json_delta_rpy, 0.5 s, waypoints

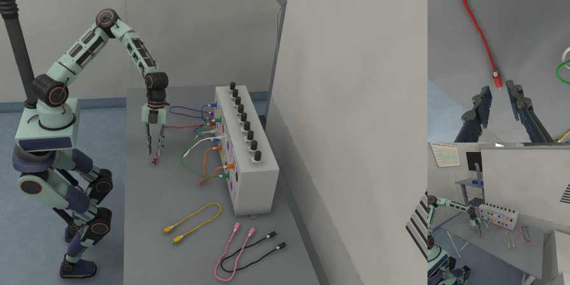R 421 -216 919, -9 -30 -95, 95 -30 0, 29. Base. Camera 396 -1431 1972, 16 75 -64, 98 -17 5

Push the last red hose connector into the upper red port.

{"arm": {"position": {"x": 0.9, "y": -1.1, "z": -36.7}, "rotation": {"roll": 0.4, "pitch": -0.2, "yaw": 0.6}}, "base": {"forward": 0.1, "left": 0.0, "turn_left": 0.0}}
